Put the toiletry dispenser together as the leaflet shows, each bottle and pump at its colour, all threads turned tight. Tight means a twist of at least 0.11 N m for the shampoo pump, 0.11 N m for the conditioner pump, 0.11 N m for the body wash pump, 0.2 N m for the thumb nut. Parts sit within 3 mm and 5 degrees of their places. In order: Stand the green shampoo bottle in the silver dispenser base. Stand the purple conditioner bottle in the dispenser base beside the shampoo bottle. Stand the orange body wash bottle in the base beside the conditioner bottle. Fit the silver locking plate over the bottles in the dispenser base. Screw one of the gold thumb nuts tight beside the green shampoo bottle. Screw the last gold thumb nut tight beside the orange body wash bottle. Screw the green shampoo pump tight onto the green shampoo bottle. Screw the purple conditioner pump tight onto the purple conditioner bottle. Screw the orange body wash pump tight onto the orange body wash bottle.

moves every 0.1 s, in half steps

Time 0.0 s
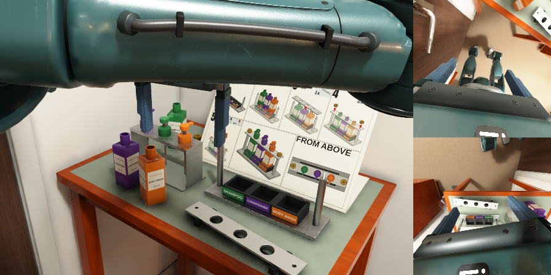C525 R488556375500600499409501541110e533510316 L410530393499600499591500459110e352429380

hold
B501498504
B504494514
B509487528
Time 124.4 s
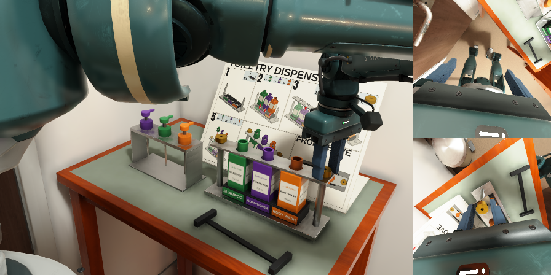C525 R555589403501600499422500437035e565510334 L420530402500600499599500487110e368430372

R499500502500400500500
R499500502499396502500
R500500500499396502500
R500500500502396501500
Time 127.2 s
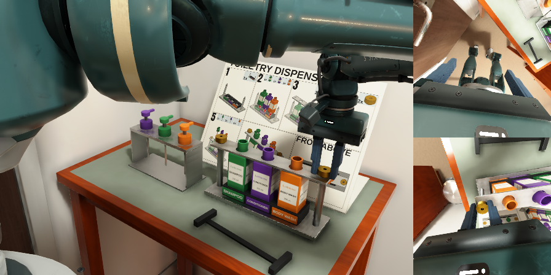C525 R555589404500600499417501556024e565510334 L420530402500600499599500487110e368430372

R500500500500550500500
R500500500500586500500
R502500501500602500500
R503500499500606500500
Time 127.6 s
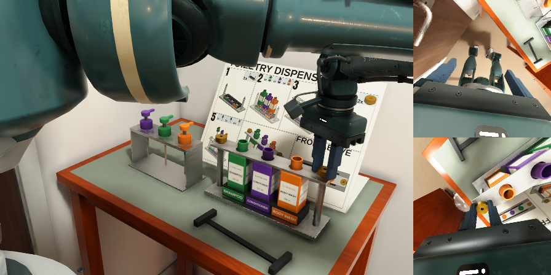C525 R554589404500600499457501590024e565511334 L420530402500600499599500487110e368430372

R503500499500606500500
R503500499500608500500
R503500499500608500500
R504500497499606502500
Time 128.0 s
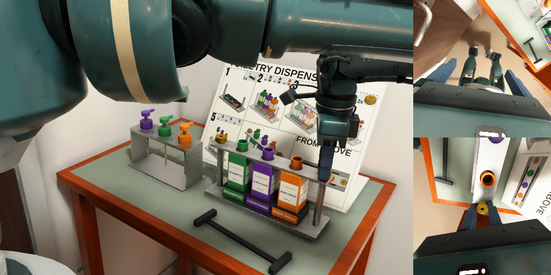C525 R554589404501600499535501594024e565511334 L420530402500600499599500487110e368430372

R504500497499606502500
R504500497498606499500
R502500496498606499500
R503500495498606499500
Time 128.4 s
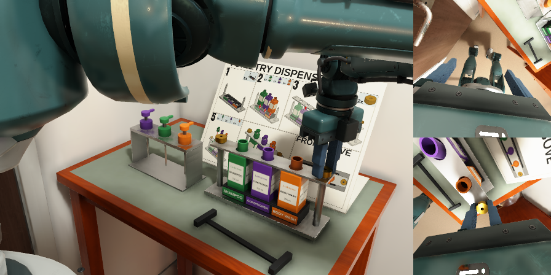C525 R555589404500600499591500542024e565511334 L420530402500600499599500487110e368430372

R503500495497606501500
R503500495497608501500
R501500494497606501500
R501502494497606501500
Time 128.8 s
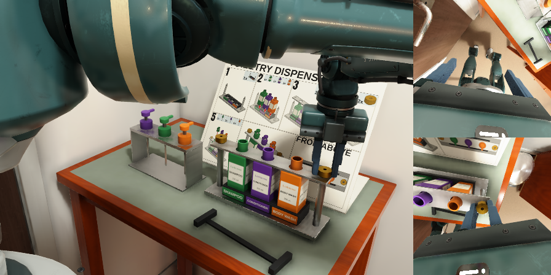C525 R555589404501600499594499465024e565511334 L420530402500600499599500487110e368430372

R501502494497606501500
R500502496497606501500
R500502496499606502500
R498502495499604502500
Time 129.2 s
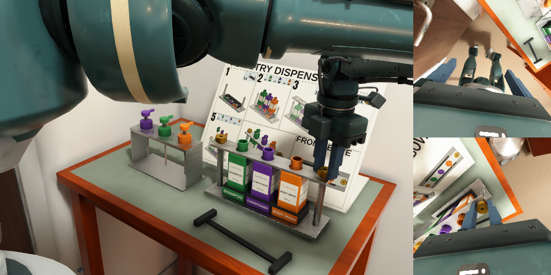C525 R555589404501600499541499409024e565511334 L420530402500600499599500487110e368430372

R498502495499586502500
R498502495499566502500
R497500496499558502500
R497500496499554502500
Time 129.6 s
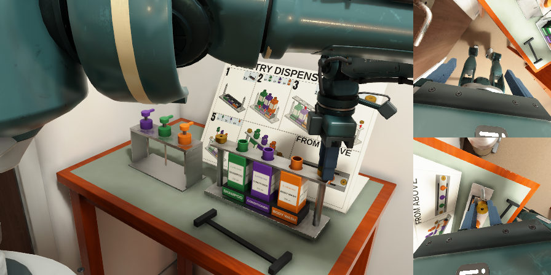C525 R555589404501600499487499401024e565511334 L420530402500600499599500487110e368430372

R499500497499532502500
hold
R499500497499502502500
hold
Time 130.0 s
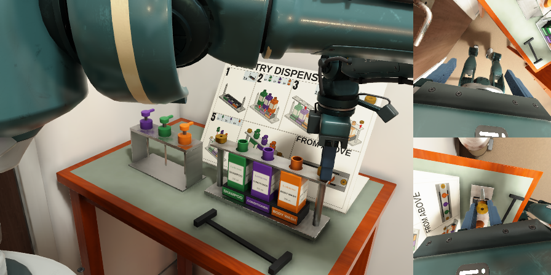C525 R555589404501600499473499404024e565511334 L420530402500600499599500487110e368430372

R499500497499502502500
R499500497499514502500
R499500497499528502500
R499500497499532502500
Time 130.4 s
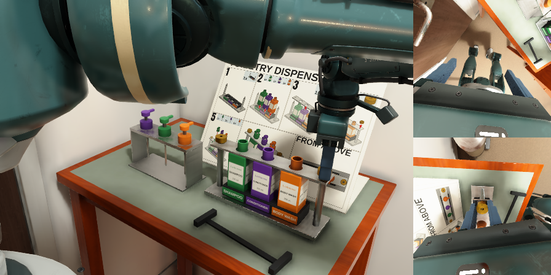C525 R555589404501600499460499408024e565511334 L420530402500600499599500487110e368430372

R499500497499530502500
R499500497499520502500
hold
hold
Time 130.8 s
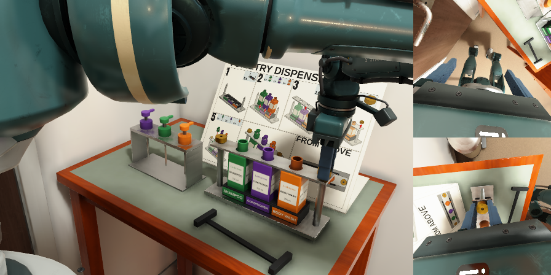C525 R555589404500600499451499413024e565511333 L420530402500600499599500487110e368430372

R498500499500502500512
hold
hold
hold
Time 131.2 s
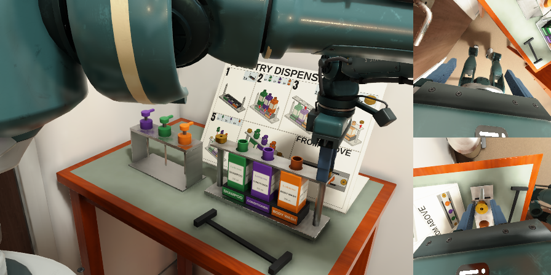C525 R555589404500600499450499413036e565511333 L420530402500600499599500487110e368430372

hold
hold
R496470503500490500516
R487440509500476500500
R460436527500458500500
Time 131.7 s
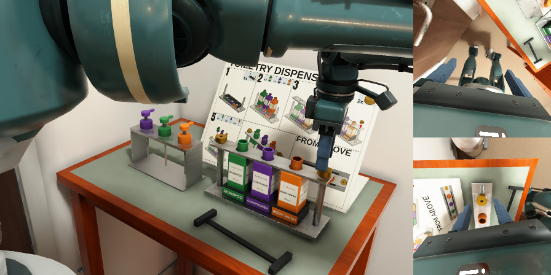C525 R553581405501600499461499408052e565509333 L420530402500600499599500487110e368430372

R434452544500444500500
R419472556500438500500
R412484562500436500500
R409492563500434500500
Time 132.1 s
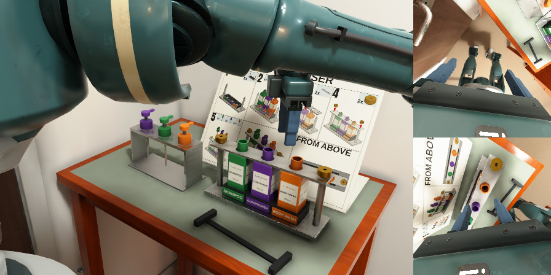C525 R535575418500600499507499400052e562523346 L420530402499600499599500487110e368430372

R409496563501436498500
R409498563503436499500
R411498563502436501500
R411498563500436500500
